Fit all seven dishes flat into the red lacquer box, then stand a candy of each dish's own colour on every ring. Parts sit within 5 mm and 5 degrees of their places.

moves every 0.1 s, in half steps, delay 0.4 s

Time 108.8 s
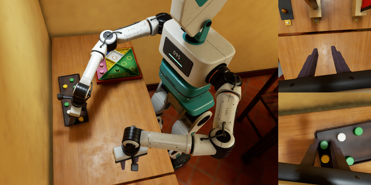C552 R433770407471596500502500600031e476689476 L510748339500600500405500468040e584675335

R500484500
R503466501
R509442514502506499500
R520428529502516499500
R538440554499532498500
R555462577499546498500
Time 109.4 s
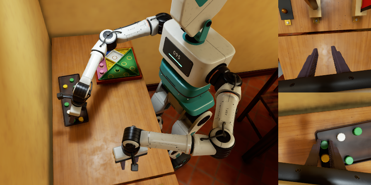C552 R433766407470596500502500600024e476687476 L510748339500600500405500468040e584675335

R565478591501552497500
R567484592503552497500
R567488592502552499500
R568490594502554499500
R568492594501554497500e494492558
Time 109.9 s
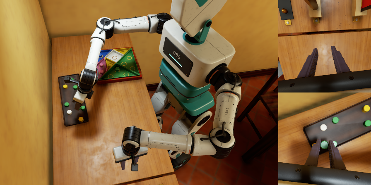C552 R443753420471596507529501596024e472679487 L510748339500600500405500468040e584675335

R569494591501554497500e497492559
R570498593503556497500
R570500593503556497500
R571504591501554497500
R571508591501554497500
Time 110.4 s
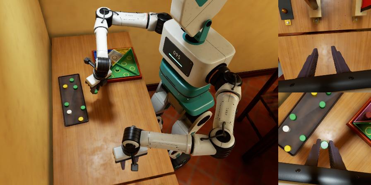C552 R463750448480596521575502567024e469675508 L510748339500600500405500468040e584675335

R571512591501554497500
R570516589501554497500
R572518588502554499500e522510575
R572520586504552499500e527508575
R562526577501546497500e533512575
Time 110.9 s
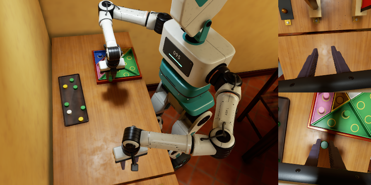C552 R482751473493596528598501522024e471678527 L510748339500600500405500468040e584675335

R550534564501538497500
R532540539502524499500
R514544514500510500500
R503538503
R500528500
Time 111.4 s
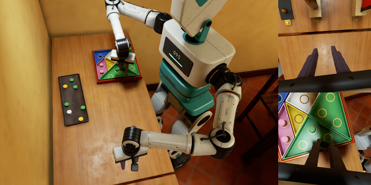C552 R500758494507596528597500477024e479681548 L510748339500600500405500468040e584675335

R500516500
R500508500500500500510
R499502498500500500506
hold
hold
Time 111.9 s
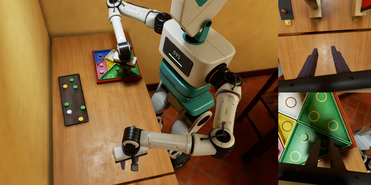C552 R501766496508596528596500472024e479685549 L510748339500600500405500468040e584675335

hold
hold
hold
hold
R500488500
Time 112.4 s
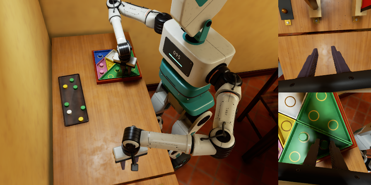C552 R501767496508596528596500472030e479685548 L510748339500600500405500468040e584675335

R495474498500498500506
R476468483500488500500
R455468466498476501500
R433474449497464499500
R421480438497456499500e474484448
R415484434496452501500e477482447
R412488433496452501500e481486450
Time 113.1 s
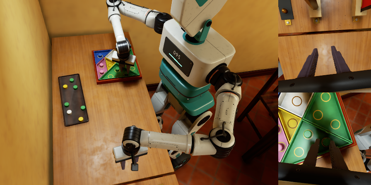C552 R496760492505596528598500482031e478682546 L510748339500600500405500468040e584675335

R414490432496454500500e484490453
R413490430496452500500
R413494430496452500500
R414498432496452500500
R414502432494452500500
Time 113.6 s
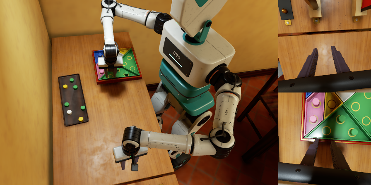C552 R473756474495597525597499525036e472679532 L510748339500600500405500468040e584675335

R416504432496452500500
R415510430496452500500
R415514430496452500500
R416516432496452500500
R417520433497454499500
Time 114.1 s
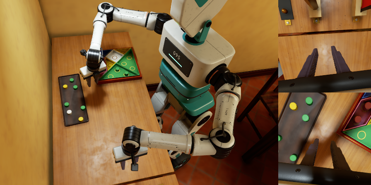C552 R449755455487598517576499565036e469679517 L510748339500600500405500468040e584675335

R423522438497456499500
R434524444497462499500
R453524462498474501500
R475524480498486501500
R488516492499494503500
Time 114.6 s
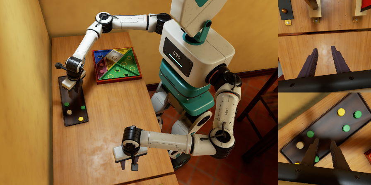C552 R427760437484598508540499592036e469683499 L510748339500600500405500468040e584675335

R497506497499498503500
hold
hold
R499512503
R499524503
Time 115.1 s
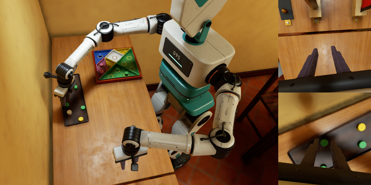C552 R420764431484599505527499596036e471686490 L510748339500600500405500468040e584675335

R500528500
R499524498
R500514500
hold
hold
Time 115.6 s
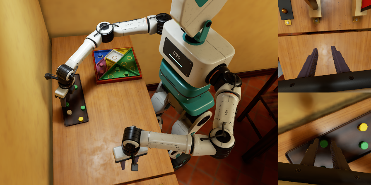C552 R420768431484599505528500596036e471688490 L510748339500600500405500468040e584675335

R500500500500500500465
hold
hold
hold
hold
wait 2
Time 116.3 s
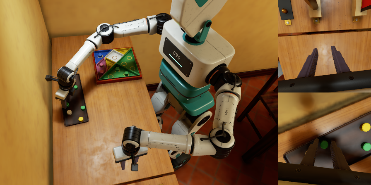C552 R420770432483598505528500596036e471689490 L510748339500600500405500468040e584675335

hold
R502486499
R503470501
R507446508500502500500
R518432519499506498500e490456540 Le502500499
R539440541499512498500
R559458563500516500500
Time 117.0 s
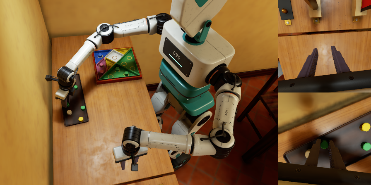C552 R420768431483598505528500596024e471688491 L510748339500600500405500468040e584675335

R569474574502518499500
R573482579501520497500
R575490578501520497500
R575494578501520497500
R575496578501520497500
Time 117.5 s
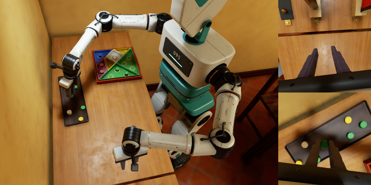C552 R430754442483598506537501593024e468678510 L510748339500600500405500468040e584675335

R575500578501520497500
R576508580501522497500
R575512578501522497500e528504573
R575518578503520497500e531502570
R572522575503520497500
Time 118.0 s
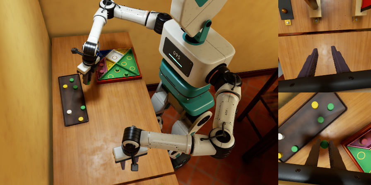C552 R450751463484598508553502585024e472677534 L510748339500600500405500468040e584675335

R562530566501518497500
R551536553501514497500
R531542531
R512544510500502500500
R501538502
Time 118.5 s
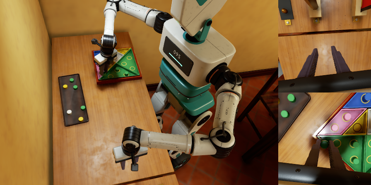C552 R470755484487598511569501573024e482680552 L510748339500600500405500468040e584674335

R497526499
R500514500
R500506500500500500510
R500502500500500500506
R500502500
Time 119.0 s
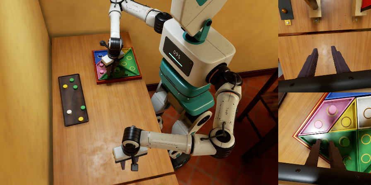C552 R476766490488599512572500569024e483683555 L510748339500600500405500468040e584674335

hold
hold
hold
hold
hold
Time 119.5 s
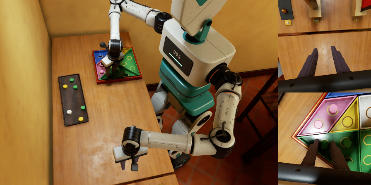C552 R476767490488599512572500569034e483683555 L510748339500600500405500468040e584674335

R500488500
R497476499500500500506
R479468491500494500500
R457466482500486500500
R434472472500476500500
R416480466500470500500e480486471 Le498500501
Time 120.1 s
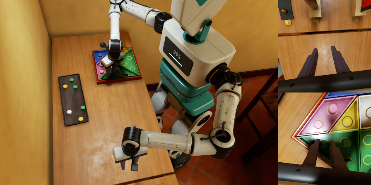C552 R476766490488599512572500569030e483682555 L510748339500600500405500468040e584674335

R409486464500470500500
R407488463500470500500
R408492462501468502500
R408496462499468503500
R408502462499468503500
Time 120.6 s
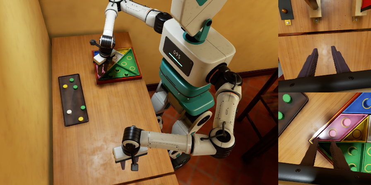C552 R462759484487599510560500580036e481680551 L510748339500600500405500468040e584674335

R408506462501468502500
R408510462501468502500e480502441
R411516463498470501500e482504441
R416520466499472503500
R429524472499474503500
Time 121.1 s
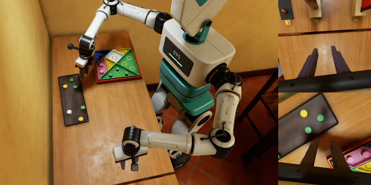C552 R434757473484599505530500595036e473680536 L510748339500600500405500468040e584674335

R452524480499482503500
R475522490
R490512497499498503500
R498504501501498502500
hold
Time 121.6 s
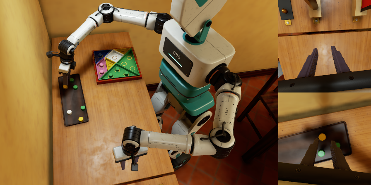C552 R412762464484599501504500600036e469683520 L510748339500600500405500468040e584675335

R500502500
hold
R500512500
R500524500
R500528500
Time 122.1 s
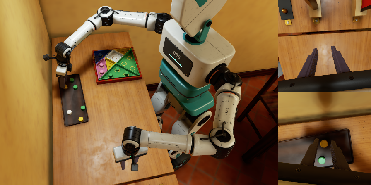C552 R410764463483599500502500600036e469683519 L510748339500600500405500468040e584675335

R500524500
R500514500
hold
hold
R500500500500500500464
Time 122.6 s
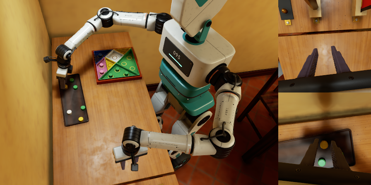C552 R410769463483599501502500600036e469686519 L510748339500600500405500468040e584675335

hold
hold
hold
hold
hold
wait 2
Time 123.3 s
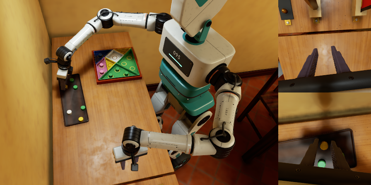C552 R410770463483599501502500600035e469686518 L510748339500600500405500468040e584675335

R502484499
R505466502
R518446514500498500500
R536436531500496500500
R557446549499494498500
R575468561499490498500
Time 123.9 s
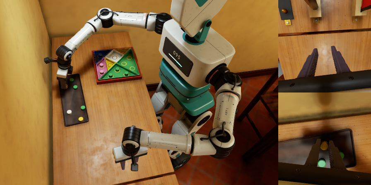C552 R411767463483598500502500600024e469684520 L510748339500600500405500468040e584675335

R584482568499490498500
R587488570501490497500
R587492570501490497500
R587496570501490497500
R585500570501490497500
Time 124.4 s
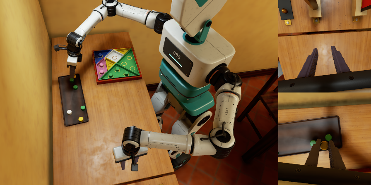C552 R427755477482598498495501600024e476679543 L510748339500600500405500468040e584675335

R585506570501490497500
R587514570501490497500
R587518570501490497500
R582522567501490497500
R572524560501490497500e591510548
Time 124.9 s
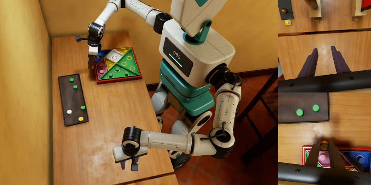C552 R450754496482598497485500599024e493681566 L510748339500600500405500468040e584675335

R552524540e565510531
R528522522500496500500e535506512
R510514509
R503506503
hold
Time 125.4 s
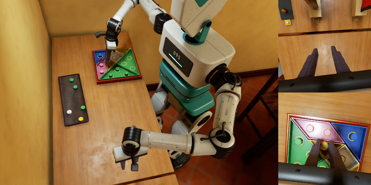C552 R470759511483598496477500597024e513682580 L510748339500600500405500468040e584675335

hold
R500508500
R500518500
R500526500
R500526500
R500518500
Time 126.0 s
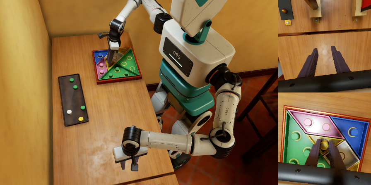C552 R472761513483598495476500597024e518683582 L510748339500600500405500468040e584675335

R500510500500500500510
R498504501500500500506
hold
hold
hold
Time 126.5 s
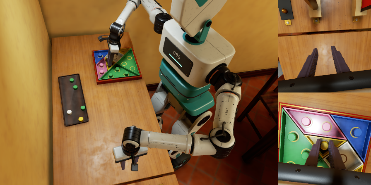C552 R472767513483598496476500597024e517683581 L510748339500600500405500468040e584675335

hold
hold
hold
R500486500
R498472494502500499506
R487464471
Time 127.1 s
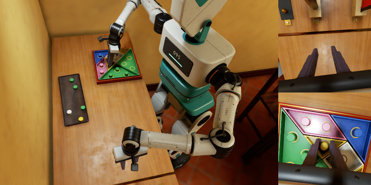C552 R472768513483598496476500597030e517683581 L510748339500600500405500468040e584675335

R473466442500500500500
R461474421
R454480408
R453484405
R454488402e414486415 Le500502500
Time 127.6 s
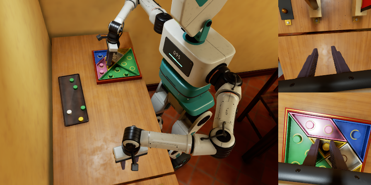C552 R470761509483598496476500597033e514682580 L510748339500600500405500468040e584675335

R454490402e423484412
R452490403e433488410
R452492403e443490408 Le498496501
R453496405
R453500405
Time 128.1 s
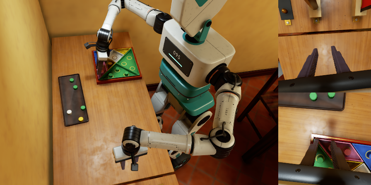C552 R456756480484599497476499597036e484679555 L510748339500600500405500468040e584675335

R454504402
R454508402
R452512403
R450514403
R453518405
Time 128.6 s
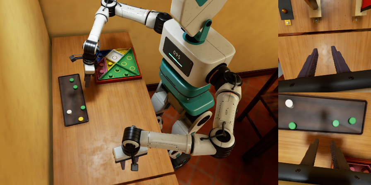C552 R443756453484599497476499597036e471678528 L510748339500600500405500468040e584674335

R455520410
R458524420
R470524443
R482522470
R489514489
